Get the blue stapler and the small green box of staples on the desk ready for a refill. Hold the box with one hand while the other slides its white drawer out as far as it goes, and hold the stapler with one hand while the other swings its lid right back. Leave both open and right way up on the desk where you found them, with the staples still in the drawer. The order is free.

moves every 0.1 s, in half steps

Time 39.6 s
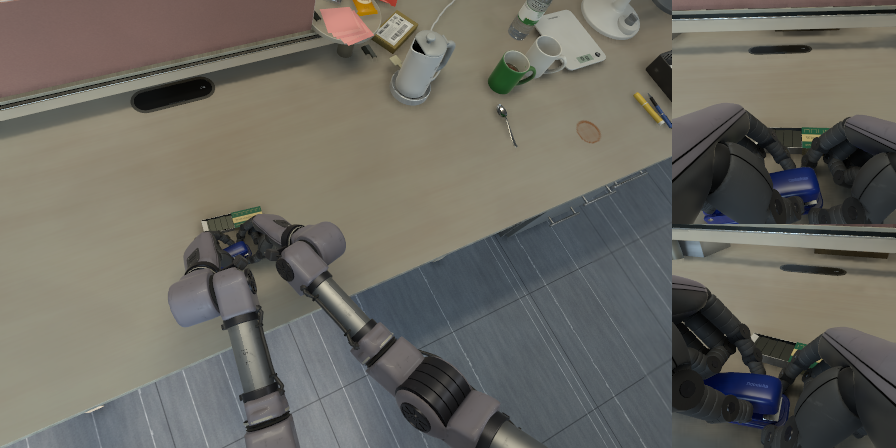C566 R489726327452584473462508592018t515523624i522568625m505544568r489540560l473538555e567669251 L482719322547584527562490422011t514472624i522435625m505457568r489460560l473462555e512671218

Rt502515497i499486496m500500497r500501497l500501498 L495478498503500496500
Rt502516496m500500497l500501498 L488470495505500493500m500500497r500499497l500499498
Ri499486496m500500497l500501498 L482466491506500490500
Rm500501498r500501499l500501498 L472460485507500487500
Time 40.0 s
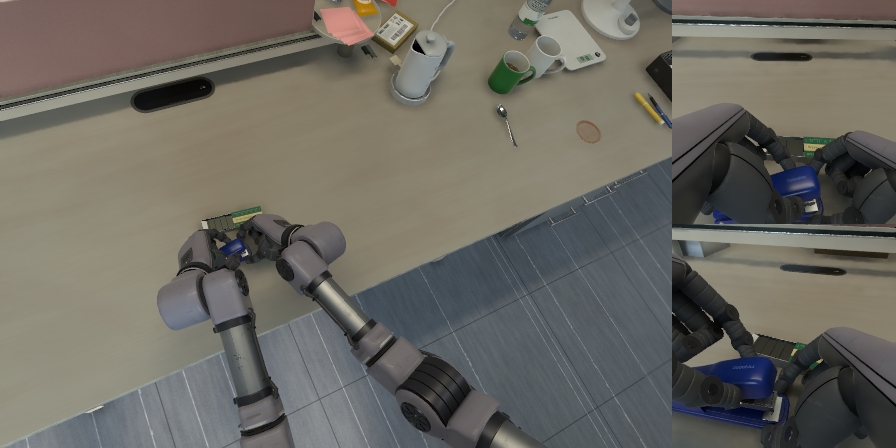C566 R489726327452584473462508592018t515523624i522568625m505544564r488541557l473539553e567669251 L480713321550581529562490422011t514472624i522436625m505457565r488458557l473461553e510673217

L460456478508502485500m500499498r500499499l500499498
L446460469509502482500
L434468461509500482500
L427484456505500488500
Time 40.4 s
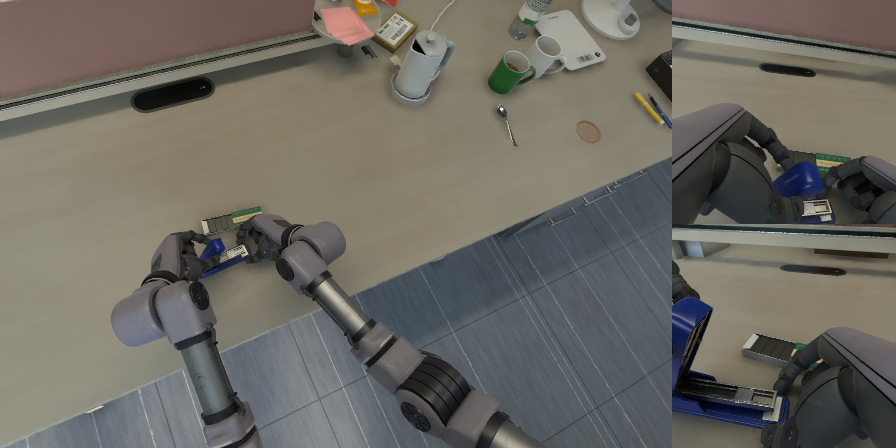C566 R489726327452584473462508592018t515523624i522568625m505545563r488542556l472539551e567669251 L470704316560572535561488421012t514472624i522436625m505456563r488457556l472461551e501675212

L424502455502500495500
L427522456
L433540460
L446552467
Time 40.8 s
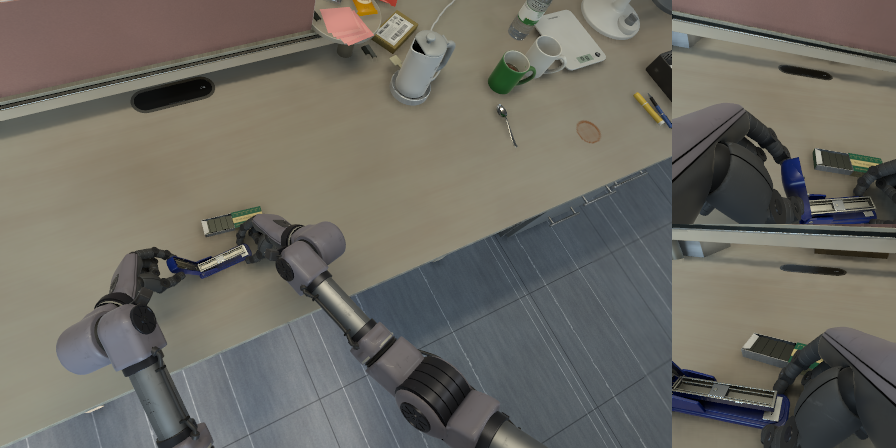C566 R489726327452584473462508592018t515523624i522568625m505545563r488542556l472539551e567669251 L455707307561571535560487421012t514472624i522436625m505456563r488457556l472461551e490675206

L461558475
Rt501510498i499490497m500501499r500501499l500501499 L474558484
Rt501506499i500494499l500501500 L484554490
Rm500500501r500501500 L493544495
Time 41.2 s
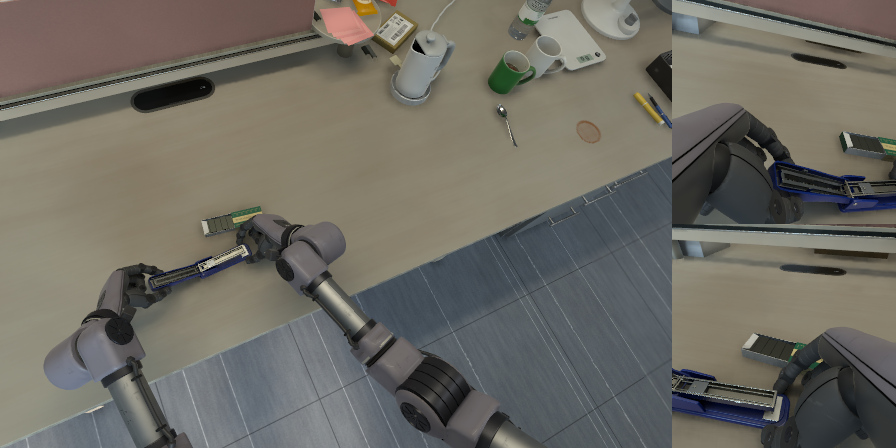C566 R489726327452584473462508592019t515523624i522569625m505545562r488543556l472540551e567669251 L448719303562571535560487421012t514472624i522436625m505456563r488457556l472461551e485674205

Rr500500501l500500501 L496534497
L500528500
L502520499
L502512499
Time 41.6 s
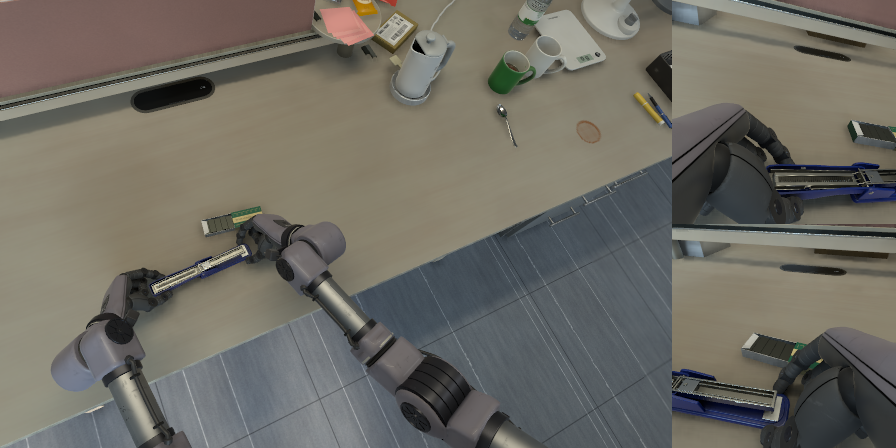C566 R489726327452584473462508592020t515522624i522569626m505545564r488543557l472540552e567669251 L448725303561571535560487421012t514472624i522436625m505456563r488457556l472461551e485672206

Rt500507499i499492498
Rt500508499
hold
Rt501507499i500494499 Lt503488497i499511497m500499500l500499500
Rt500502500i500498500 Lt501496499i500504499m500499500
Rt500499500i500501500 Lt500501500i500499500m500501500l500501500
Lm500501500l500501500
Rt500499500i500501500 Li500499500
